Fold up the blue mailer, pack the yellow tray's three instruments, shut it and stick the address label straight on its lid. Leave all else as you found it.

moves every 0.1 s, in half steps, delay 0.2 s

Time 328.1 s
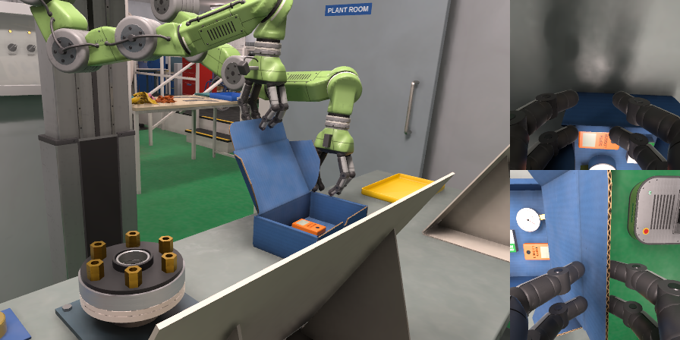C517 R502543484497600502420496560015t519485646i518515646m482515646r482486646e430500495 L545583490491599488581500441030t518523646i518477647m482476646r482522646e488518543

Rt500498501i500501501m500501501r500498501 Lm500475505
Rt500506498i500491497m500491497r500508497
Rt500502500i500498500m500498500r500501500
Rt500503499i500496499m500496499r500503499 Lm500475504
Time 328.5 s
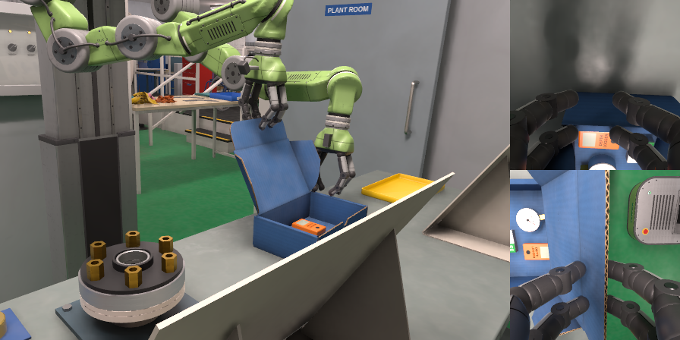C517 R502543484496600502420496560012t519485646i518513646m482513646r482487646e431499495 L545583490491599488581500441030t518523646i518477647m482477646r482522647e488518543

Rt500507497i500489495m500489495r500511495 Lr500509502
Rt500512495i500483492m500484492r500516493
Rt500515493i500478488m500478488r500523488
Rt500516492i500474485m500475485r500527485
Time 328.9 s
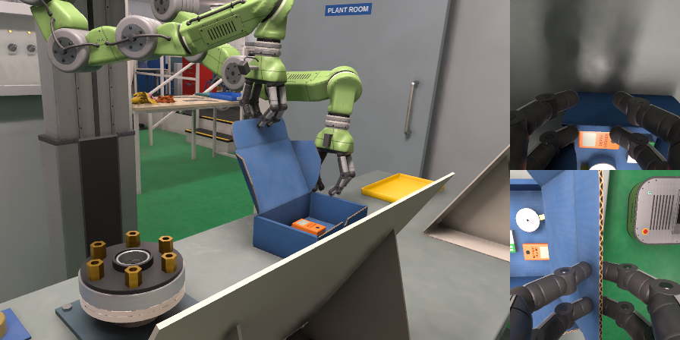C517 R502543484496600502420496560001t519491644i518508644m482507644r482491644e431499495 L545583490491599488581500441030t518523646i518477647m482477646r482522647e488518543

hold
R499500498500500500500
hold
hold
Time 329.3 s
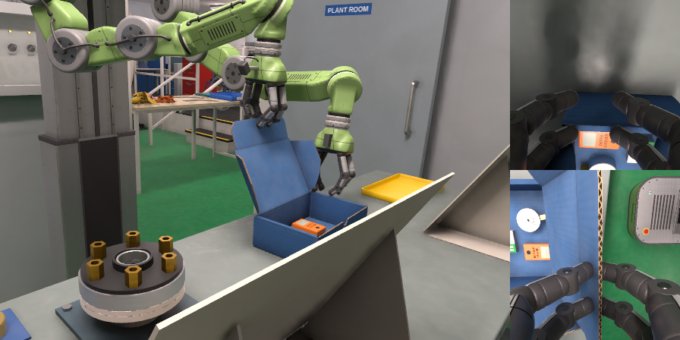C517 R502543484497600502420496560000t519493644i518507644m482506644r482492644e431500495 L545583490491599488581500441030t518523646i518477647m482477646r482522647e488518543

Lm500476504
hold
hold
L487532505
Lr500510502
R497500499
hold
Lr500509502
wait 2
R506504493509500514500 Lm500477504
R515508488517500523500 Lr500508502
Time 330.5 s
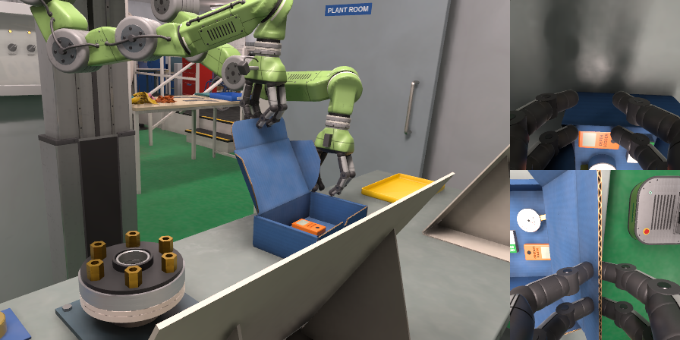C517 R502543484497600502420496560000t519493644i518507644m482506644r482492644e430500495 L545583490491599487581500441030t518523646i518477647m482476646r482523647e488518543

R520514484521500527500
R518522485517500523500
R515528488513500519500
R513532489509500512500 Lr500506502
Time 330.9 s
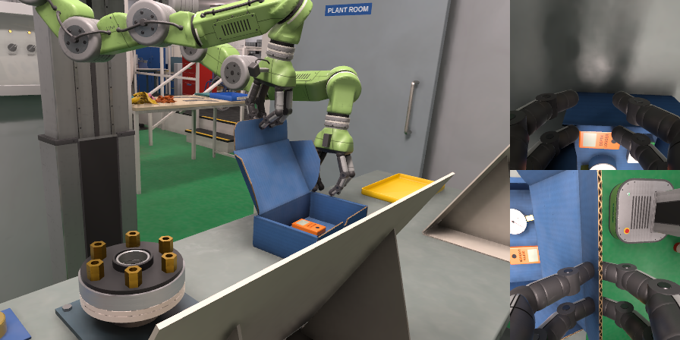C517 R504543482483598513422478559000t519494644i518507644m482507644r482493644e439492491 L545583490492599488581499441030t518523646i518477647m482477646r482524647e488518543

R510528492505500507500
R506522493 Lr500506502
R503514497502500499500i500477487m500477488 Lr500506502
hold
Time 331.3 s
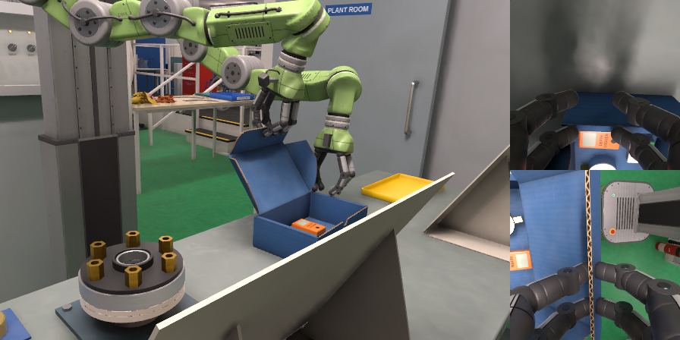C517 R506547481474595518425468558000t519493644i518506643m482505643r482493644e447487487 L545583490492599487581499441030t518523646i518477647m482477646r482524647e488518543

hold
R503514497t500514492i500480490m500481490r500524486 Lr500505502
R505522496t500511494i500485493m500485493r500519489
R506528493t500508495i500488495m500488495r500516491
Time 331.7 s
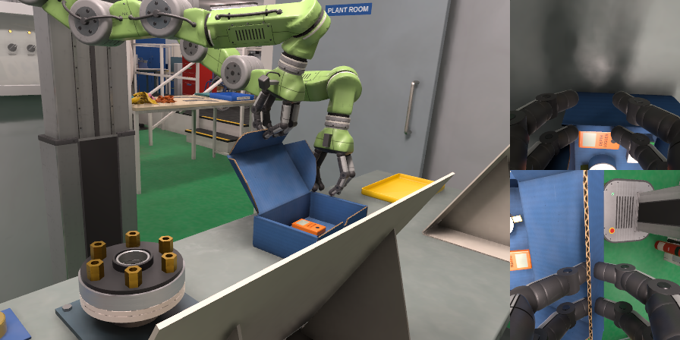C517 R506548480475595519425468557000t519492644i518505643m482505643r482492645e448487486 L545583490492599487581499441030t518523646i518477647m482477646r482524647e488518543

R506528493t500507496i500490496m500491497r500515492
R506528493t500507497i500492498m500492498r500514493
R505528496t500506497i500492497m500492497r500512494 Lm500477505r500504502
R505522496i500492497m500492497r500511494
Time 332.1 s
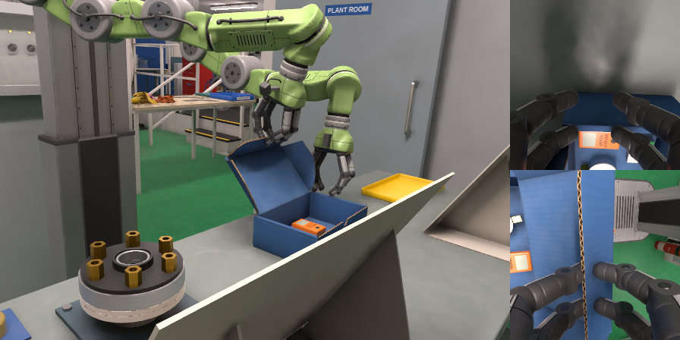C517 R507551480474594520425467557000t519490645i518506643m482506643r482491646e449488486 L545583490492599487581499441030t518523646i518477647m482477646r482524647e488518543

Rt500506497i500492497m500492497r500510495
Ri500492498m500492498 Lm500477504r500504501
Lr500503501
Ri500492498m500492498r500509495
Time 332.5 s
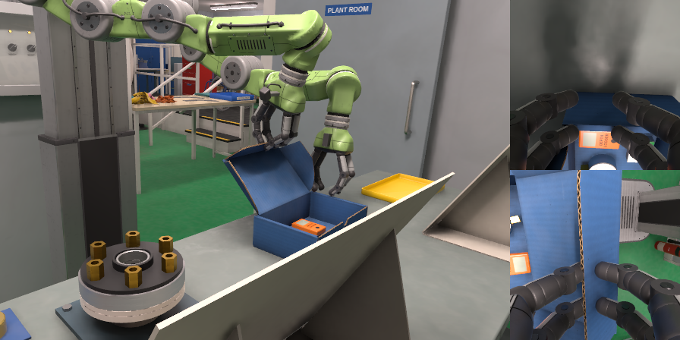C517 R507553480474594520425467557003t519489646i518508644m482508643r482490646e449490486 L545583490492599487581499441030t518523646i518477647m482477647r482524647e488518543

Rt500507497i500490497m500490497r500511495
R506508493497500497500t500508496i500488495m500488495r500513493
R508508493496500495500 Lr500503501
R510508492495500493500t500505497i500492497m500492497r500509495 Lr500502500
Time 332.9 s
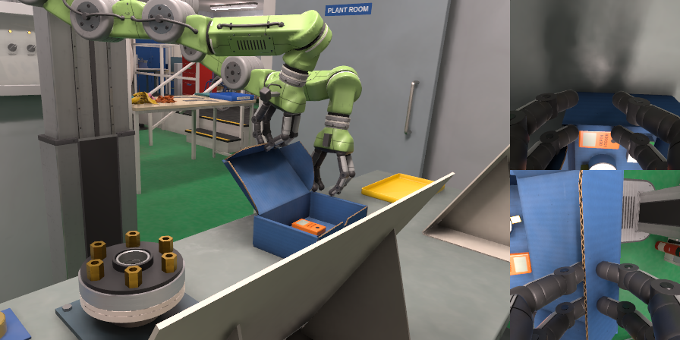C517 R507554480474594520425467557004t519489646i518509645m482509644r482490646e449490486 L545583490492599487581499441030t518523646i518477647m482477647r482524647e488518543

R510510492493500494500t500500499i500500501m500500501r500500499
R511508489493500492500t500495500i500506502m500506502r500494500
R512508491t500495501i500506502m500506502r500494501
R508508493495500493500t500493501i500508501m500508501r500491501
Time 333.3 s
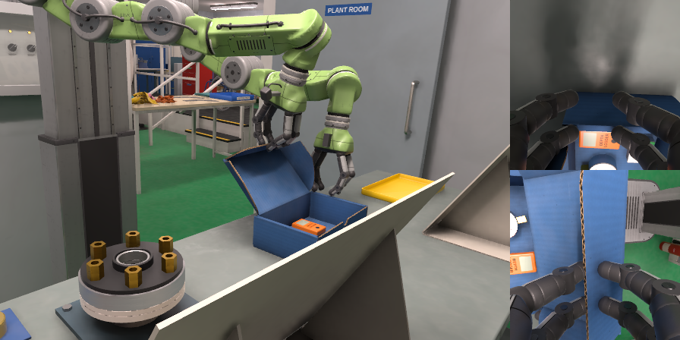C517 R508554479476595517424470558008t519488646i518512646m482511645r482489646e449491486 L545583490491599488581500441030t518523646i518477647m482477647r482524647e488518543

R506504493t500496501r500495501 Lr500501501
R504506494496500495500t500495500i500507500m500507500r500494500 Lm500479504
R506508493496500495500t500498500m500504500r500497500
R506510493495500493500t500495500i500505499m500506500r500495500 Lm500479503r500501500
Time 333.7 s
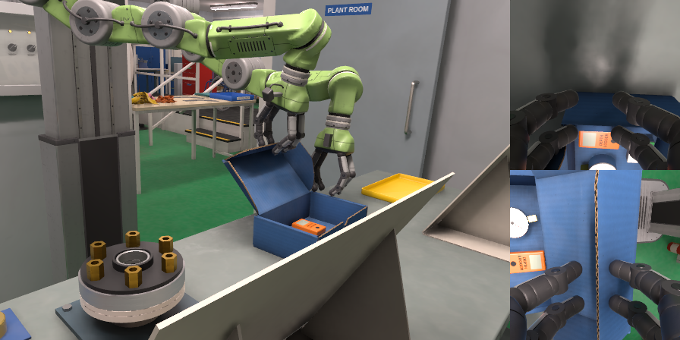C517 R510554478479597515423474558025t519481647i518522647m482522647r482481647e448493486 L545583490491599488581500441030t518523646i518477647m482476647r482524647e488517543

R507510491495500493500t500497500m500503499
R507512491495500493500t500495500i500504499m500504499r500495500
R507512491495500493500i500501499m500501499 Lm500480504
R509516490493500492500t500495500i500502499m500502499r500495499 Lr500500501
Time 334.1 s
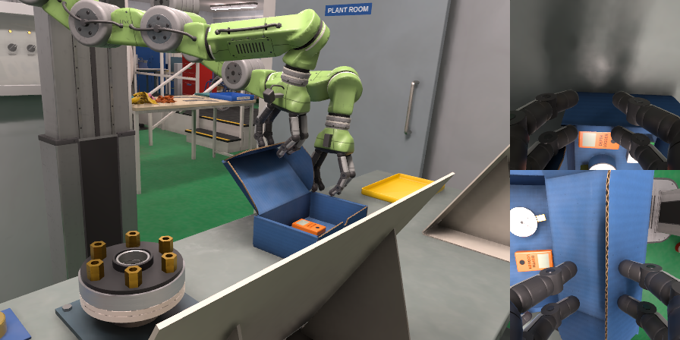C517 R512555477483598513422479559038t519476647i518530647m482530647r482476647e447495487 L545583490491599488581500441030t518523646i518477647m482476646r482524646e488518543

R509518490493500492500t500496500r500496499
R507516491493500492500t500497500r500496500
R506512493t500498500i500496500m500497500 Lm500481504
R502510495i500495500m500495500 Lr500500501
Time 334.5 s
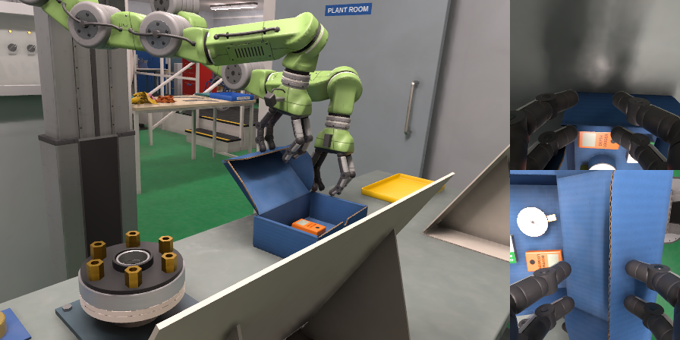C517 R514558475487599509421484560049t519471647i518536646m482536646r482471646e447497487 L545583490491599487581500441030t518523646i518477647m482476646r482524646e488518543

Ri500494500m500494500 Lm500481505
Ri500494500m500493500 Lm500482505
Ri500494500m500493500
R499504496499500498500i500494500 Lr500499501
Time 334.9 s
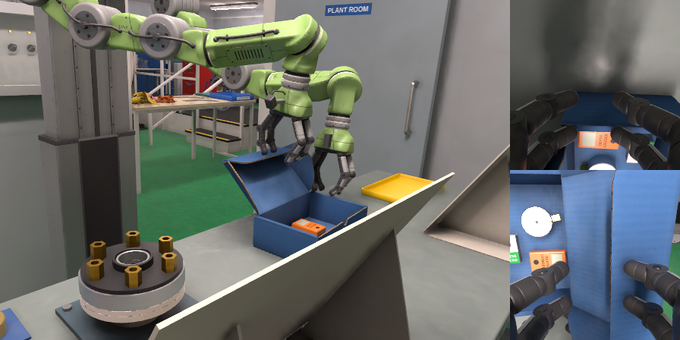C517 R514558475488599508421486560048t519469647i518533646m482534646r482470647e446499487 L545583490491599487581499441030t518523646i518477647m482476646r482523647e488518543

Rm500495500
R499502498m500496500
R499488498496500495500 Lm500482504
R501472497495500493500i500498500 Lm500483504r500499500
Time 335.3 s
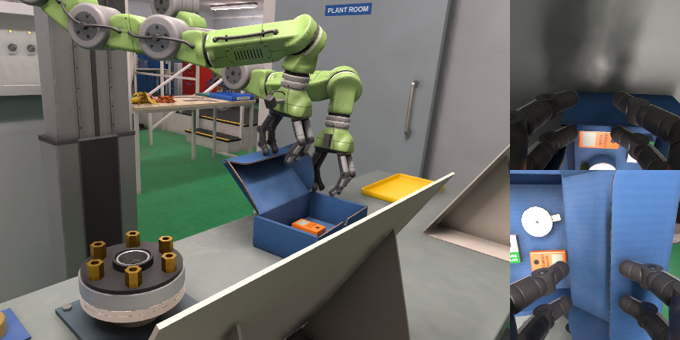C517 R514558475489599508421486560044t519469647i518529646m482530646r482470647e446499487 L545583490491599487581499441030t518523646i518477647m482476647r482523647e488518543

R505460492493500492500i500499500
R510454488493496492500t500498500i500501500m500501500r500498500
R508446482491478488500i500502500m500502501 Lm500484504
R504442475488456485500i500503500m500503501
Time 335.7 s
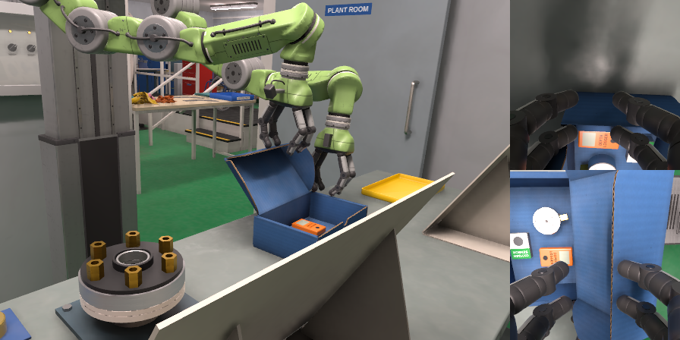C517 R515552474493600504420492560043t519469647i518528646m482528646r482469647e445499488 L545583490491599487581500441030t518523646i518477647m482476647r482523647e488518543

R495442470483438483500t500497500i500505500m500505500r500497500 Lr500499500
R489446470483430483500t500498500r500498500
R475460473485432488500t500497500i500504500m500504499r500497500 Lm500485504
R457476477485436495500
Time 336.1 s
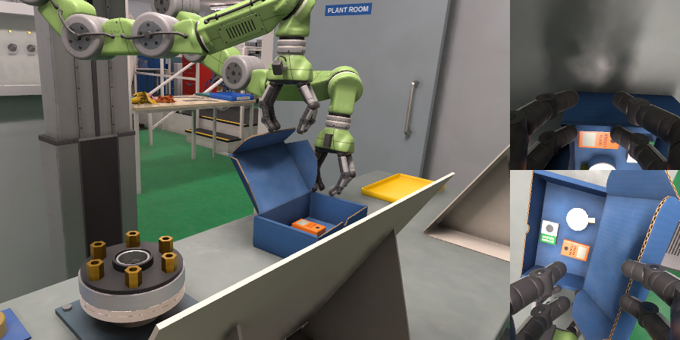C517 R516540469505600495405506530050t519466647i518533646m482532647r482467647e442498489 L545583490491599488581500441030t518523646i518477647m482476647r482523647e488518543

R434490478485432499500t500499500m500502500 Lm500485504r500498500
R413496477482424503500
R399500476481418505500 Lm500486504
R397502476481416505500
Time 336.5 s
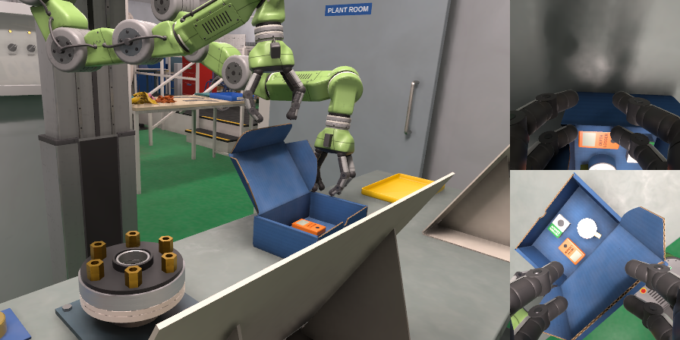C517 R506535464514598488402511481055t519464647i518535646m482535646r482465647e431502489 L545583490491599488581500441030t518523646i518477647m482476647r482523647e488518543

R413510479484422504500
R430522483487432505500e434534505 Lm500486504
R446546488491438505500e448550502 Lm500486504e490520502
R456568491497438503500e449556502 Le490514502
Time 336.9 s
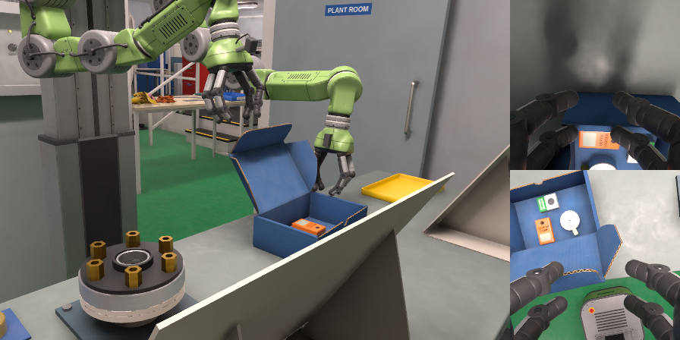C517 R487536460521597485428505430055t519464647i518536646m482536647r482465647e411508492 L545583490491599488581500441030t518523646i518477647m482477647r482523647e488518543

R459584492498434501500
R459592494498432501500 Lm500486504
R466576495498444501500 Lr500498500
R475554496500460500500
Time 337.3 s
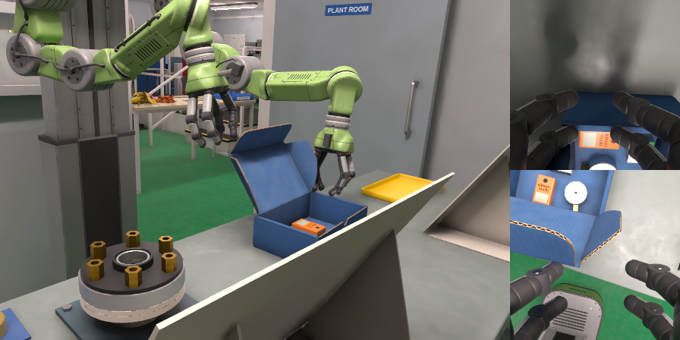C517 R478550458525596492467501406055t519464647i518536646m482536647r482465647e399519493 L545583490491599488581500441030t518523646i518477647m482477647r482523647e488518543

R489528498500478500500 Lr500497500
R496512500
hold
Lm500487504
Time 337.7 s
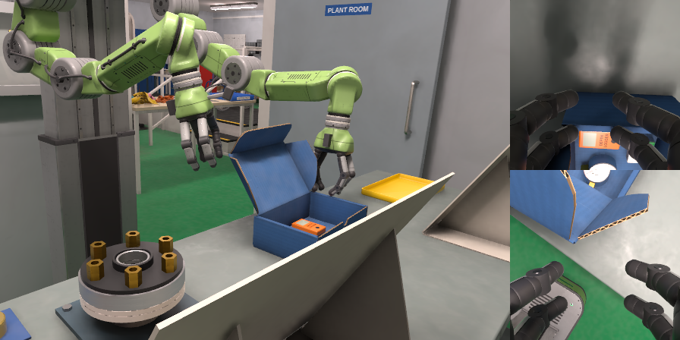C517 R474559458527596498492500400055t519464647i518536646m482536647r482465647e393524494 L545583490491599488581500441030t518523646i518477647m482477647r482523647e488518543

hold
hold
R502502499
Lr500497499
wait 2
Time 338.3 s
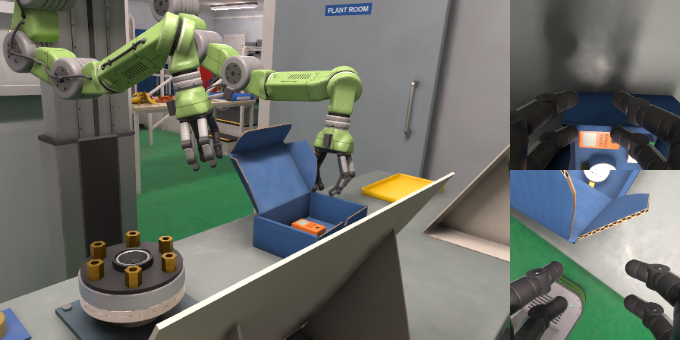C517 R474559458527596498491500400055t519464647i518536646m482536647r482465647e393524494 L545583490491599488581500441030t518523646i518477647m482477647r482523647e488518543

R514508491499500496500
R528516483499500492500 Lr500499500
R538518482499500492500
R539514483499500492500 Lr500500501
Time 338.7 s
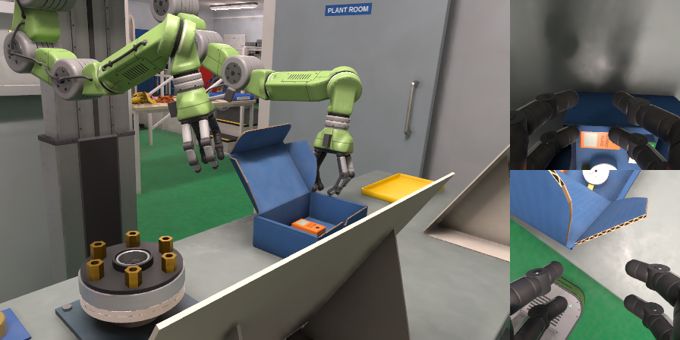C517 R476560457528596497492500400055t519464647i518536646m482536647r482465647e393524493 L545583490491599488581500441030t518523646i518477647m482478646r482521646e488518543

R540504494
R539496502 Lr500501501
R538490505
R536490506 Lr500502501
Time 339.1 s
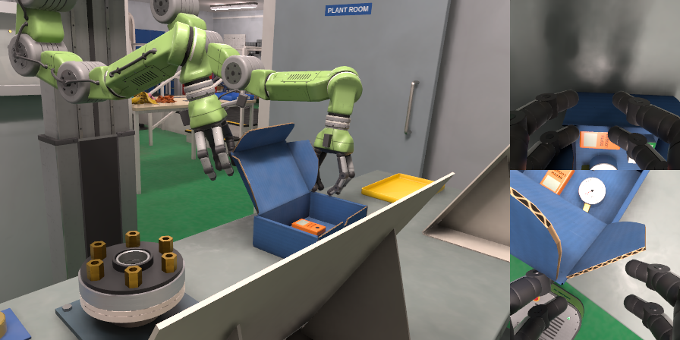C517 R484562455532595497492500400055t519464647i518536646m482536647r482465647e398525491 L545583490491599488581500441030t518523646i518477647m482477646r482521646e488518543

R537490501
R537490497500500500500 Lr500503501
R537492495 Lm500485505
R537492495501500502500i500498500
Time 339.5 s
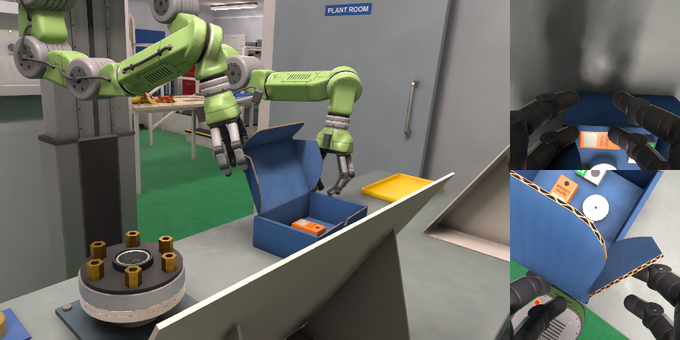C517 R491560456532595497491500400057t519464647i518537647m482536647r482465647e404523489 L545583490491599488581500441030t518523646i518477647m482477646r482521646e488518543

R538492488501500504500i500497500 Lr500504502
R541492478500500504500i500496500
R543496471500500506500i500495500 Lr500505502
R543502471500500511500
